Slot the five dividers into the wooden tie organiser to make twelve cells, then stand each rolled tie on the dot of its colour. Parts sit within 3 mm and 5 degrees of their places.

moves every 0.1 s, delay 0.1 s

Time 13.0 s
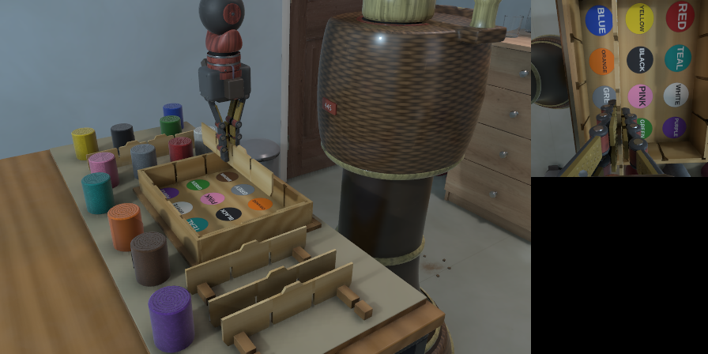C526 R481593464500600501416500446003e510424485

R502505495
hold
hold
hold
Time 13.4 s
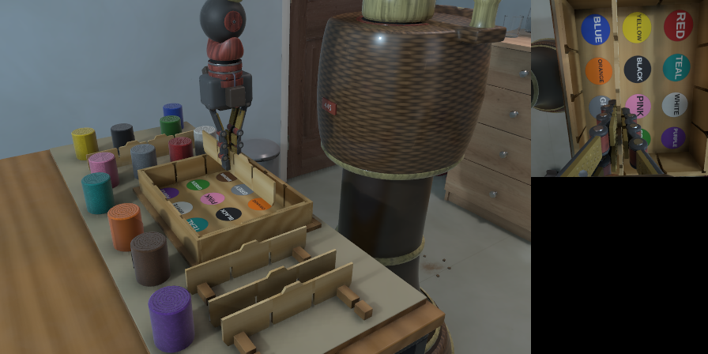C526 R482595462500600500416500446003e510427482

hold
hold
R499499502
hold
hold
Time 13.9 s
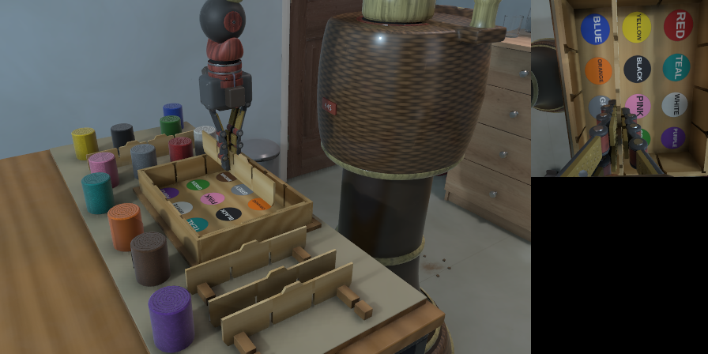C526 R481595462500600500416500446003e510427482

hold
R501503501
R502507501
R501511501
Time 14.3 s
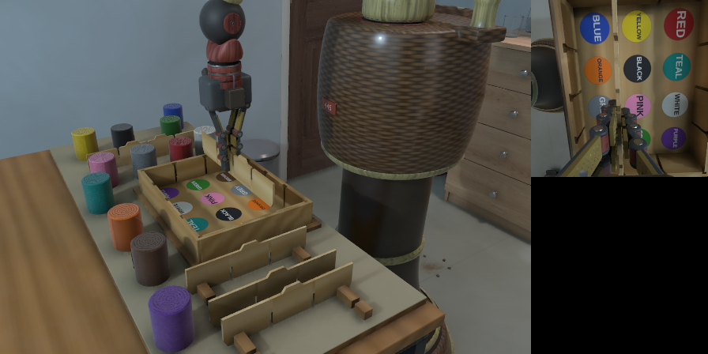C526 R481596462500600500416500446003e510427482

R500511501
R501514502
R501516501
R500519501500500501500
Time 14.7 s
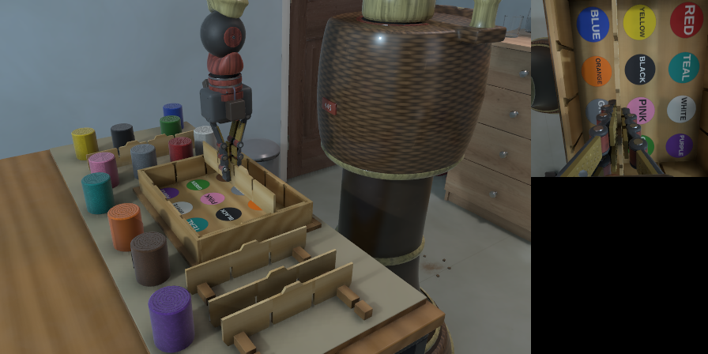C526 R482602462500600500416500446003e507432480

R500519501
R500514501
R501508501
R501503501
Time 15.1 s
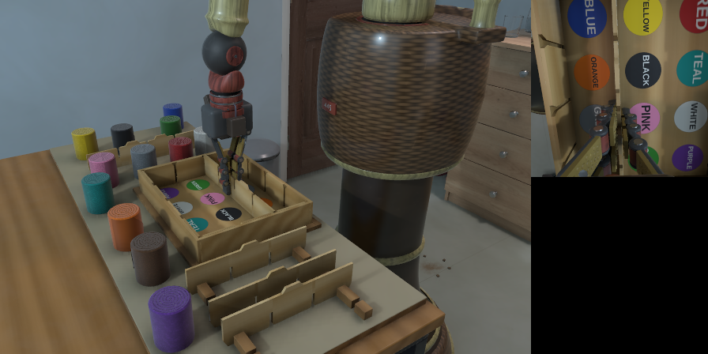C526 R482610462500600500416500446003e504439478

hold
hold
R500500501500500500516
hold
hold
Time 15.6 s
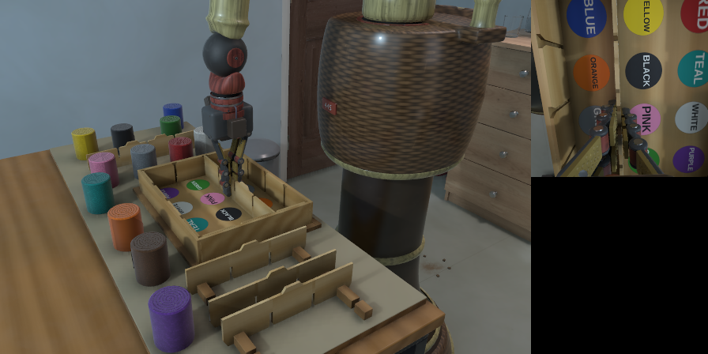C526 R482610462500600500416500446003e504440478

hold
hold
hold
hold
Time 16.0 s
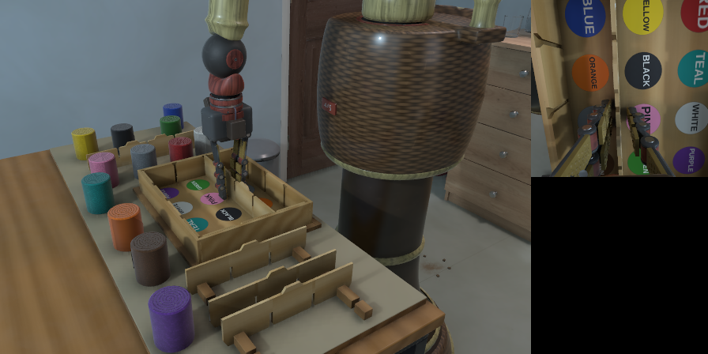C526 R481611462500600500416500446022e504440478

hold
hold
hold
R501493501
R501485501
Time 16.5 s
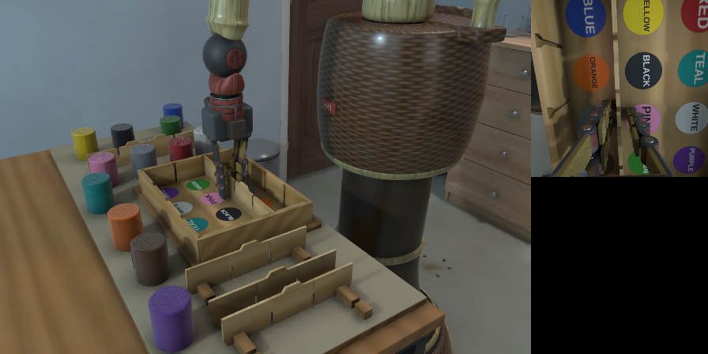C526 R482611462500600500416500446022e504440478

R500473501
R501463502
R499455503500501500500
R496453506500504499500
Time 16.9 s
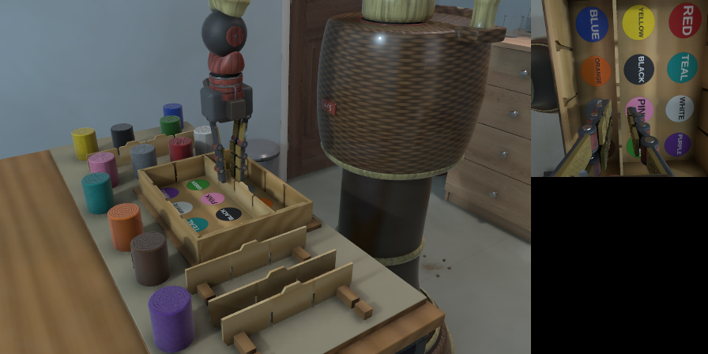C526 R482599462499600500416499446022e508432480

R489459511500509499500
R483469517500514500500
R478481521500517500500
R477489523500518499500
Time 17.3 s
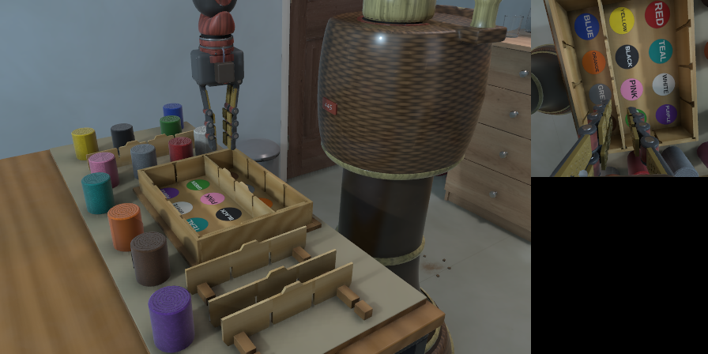C526 R476584467499600499409499459022e513419488

R477496524500519500500
R477499524500519500500
R478500523501519500500
R477500523501519500500
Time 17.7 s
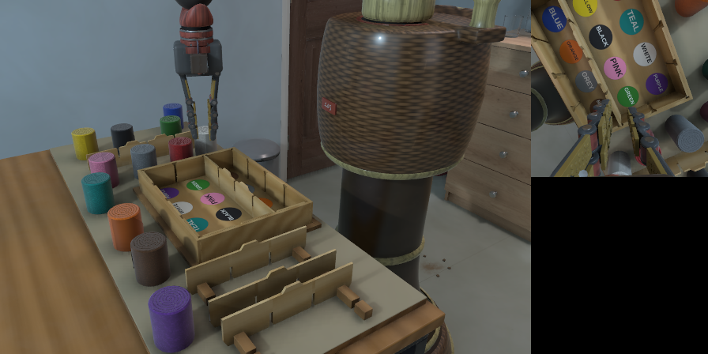C526 R466583476500600499401500485022e508419495

R477501523500519501500
R477502524500518501500
R478501524500518500500
R477501523500519500500
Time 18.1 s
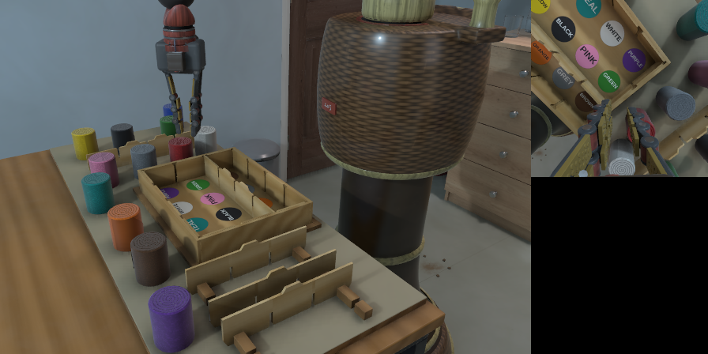C526 R456584485500600499401500513022e503421501

R477501523501519501500
R478501523501519501500
R478501523500518500500
R478501523500518500500
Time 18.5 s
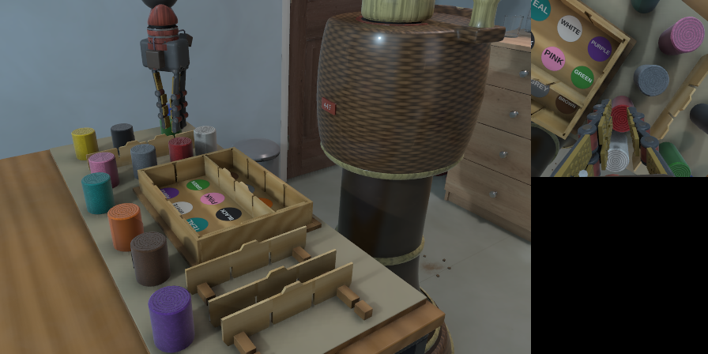C526 R446585495500600500408500539022e498424507

R477501523500519501500
R477501522500519501500
R478502522500519500500
R478503522501518500500
